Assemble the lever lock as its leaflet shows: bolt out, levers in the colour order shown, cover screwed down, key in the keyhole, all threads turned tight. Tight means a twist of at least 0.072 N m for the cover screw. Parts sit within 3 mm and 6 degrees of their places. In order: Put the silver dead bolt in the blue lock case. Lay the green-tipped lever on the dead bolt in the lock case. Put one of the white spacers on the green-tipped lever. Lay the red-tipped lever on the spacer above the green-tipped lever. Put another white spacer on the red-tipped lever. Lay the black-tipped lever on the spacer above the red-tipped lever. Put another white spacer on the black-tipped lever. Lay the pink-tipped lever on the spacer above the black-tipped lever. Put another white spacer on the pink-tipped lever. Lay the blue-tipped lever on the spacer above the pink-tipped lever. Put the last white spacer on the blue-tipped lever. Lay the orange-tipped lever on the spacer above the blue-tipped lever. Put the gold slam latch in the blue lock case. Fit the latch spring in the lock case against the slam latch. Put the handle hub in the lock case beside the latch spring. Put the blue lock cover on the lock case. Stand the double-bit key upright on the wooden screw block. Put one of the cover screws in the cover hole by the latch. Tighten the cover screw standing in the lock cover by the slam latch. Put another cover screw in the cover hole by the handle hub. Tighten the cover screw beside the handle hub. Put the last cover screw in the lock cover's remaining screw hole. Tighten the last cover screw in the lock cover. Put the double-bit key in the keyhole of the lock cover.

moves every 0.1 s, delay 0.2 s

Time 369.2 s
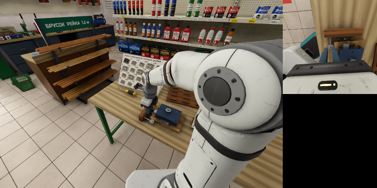C540 R511626350500600500549500587014e533521272

R500505499e501508498
hold
R500501500
hold
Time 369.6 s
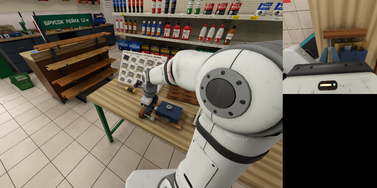C540 R511623350500600500549500587014e533521271

hold
hold
R501505500504500507500
R502509499507500513500
R503509499508500515500
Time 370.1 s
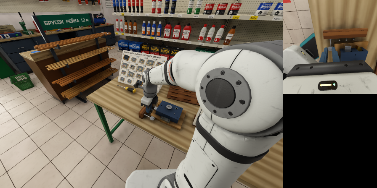C540 R511624350499600501549500587014e533521271

R502508500509500515500
R503509500509501515500
R503508499509501515500
R503508499509500515500
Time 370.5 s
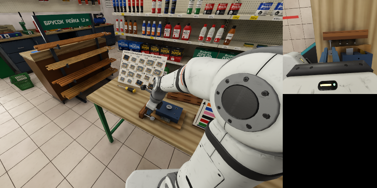C540 R512628350477596513549500587014e535521265

R503508499509500515500
R502509500508500515500
R500510501507500513500
R498510502505500509500
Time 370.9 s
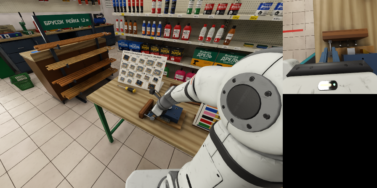C540 R513631350456586525550500587014e536520263

R497509502503500504500
R497506502
R498502501501500501500
R499500500
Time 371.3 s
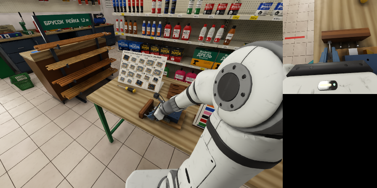C540 R512635350446579531550500587014e537521269

hold
hold
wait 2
R498503501
R496506502
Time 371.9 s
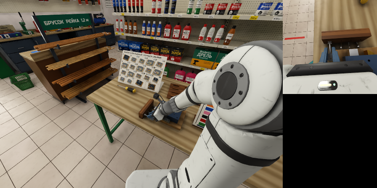C540 R511636350446578531550500587014e537521270

R495507503
R495506503
R495505502
R496505502
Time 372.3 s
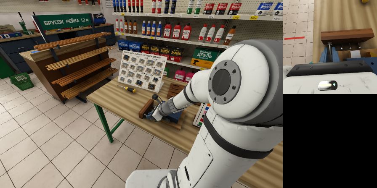C540 R510638351446578531550500587014e537521272

R498503501
R499501501
hold
hold
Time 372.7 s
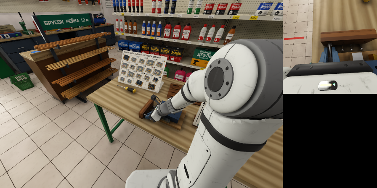C540 R508640352446578531550500587014e537522275

R500500500500500500486
hold
hold
hold
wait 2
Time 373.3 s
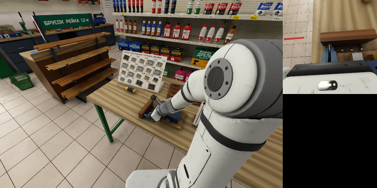C540 R508640352446578531550500587005e537522275

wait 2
R500499500498500497500
R499498501497500495500
R499497501496500494500
R499497501496501494500
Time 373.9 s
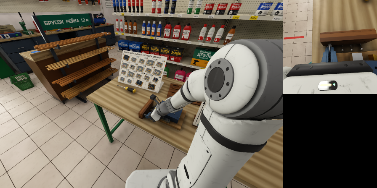C540 R508640352448580530550500587005e537522275

R499496500496501493500
R499496501496501493500
R499496501496501492500
R499496501495501492500
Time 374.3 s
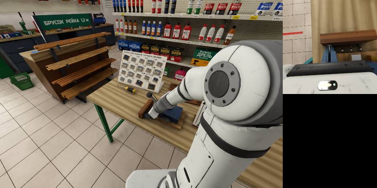C540 R508638352457587525551500586005e536521273

R498495501495500492500
R498496501495500492500
R498496502495501491500
R497496502494501491500
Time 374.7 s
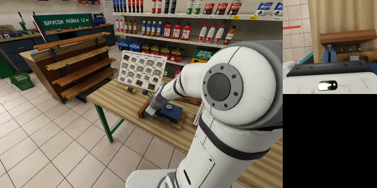C540 R507637353468593519551500586005e535521272

R497496502495501491500
R498496501495500492500
R498496501495500492500
R497496502495500492500
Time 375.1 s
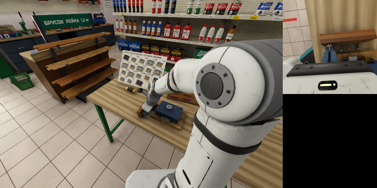C540 R506635353481598512552500585005e533522274

R496497502495500491500
R497497501495500491500
R497497502494500492500
R497497502494500492500
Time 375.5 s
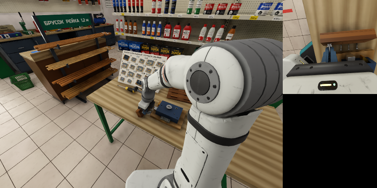C540 R505634354494600504552500585005e531522278

R496498502494500491500
R496498502494500490500
R496498502494500491500
R496498502495500491500
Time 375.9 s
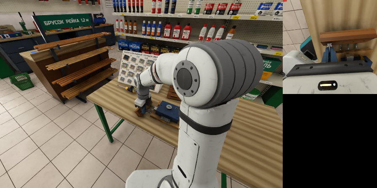C540 R504633355507600495552500585005e527524283

R496498502495500491500
R495498503494500491500
R496499503494500491500
R496500502494500491500
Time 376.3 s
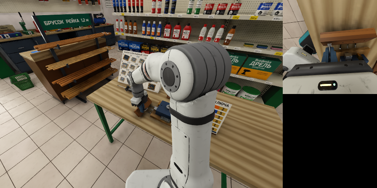C540 R502632356521597487552500585005e523526290

R496500502494500491500
R496500502494500491500
R496500502495500491500
R496500502495500491500
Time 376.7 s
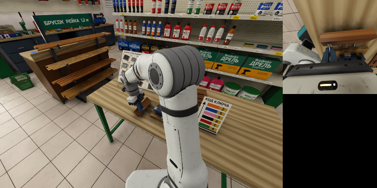C540 R500631357534592479552500585005e517530297

R496500502494500491500
R496501502494500491500
R497501502495500492500
R497501501495500492500
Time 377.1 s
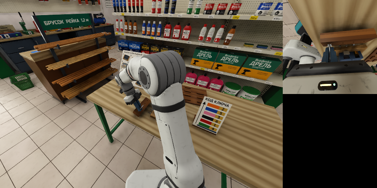C540 R498631358546584472552500585005e511534303

R497501501495500492500
R496501502496500492500
R497501502496500493500
R497501502496500494500
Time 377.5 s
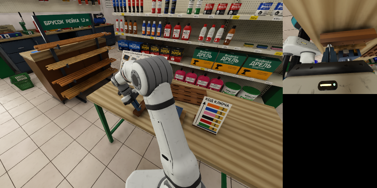C540 R497632359556576466552500585005e506539309

R497502502496500494500
R497502502496500494500
R498502501496500495500
R498502501497500495500
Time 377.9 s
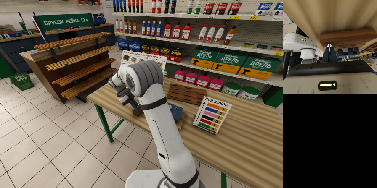C540 R496632360563567461552500585005e501545314

R498502501497500495500
R498502501497500495500
R498501501497500496500
R499501501498500497500
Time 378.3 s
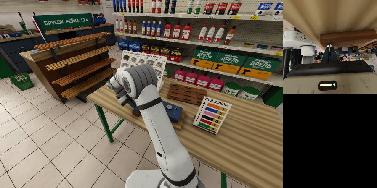C540 R495633361569559458552500585005e498549318

R499501501499500498500
hold
hold
R500501500500500500515
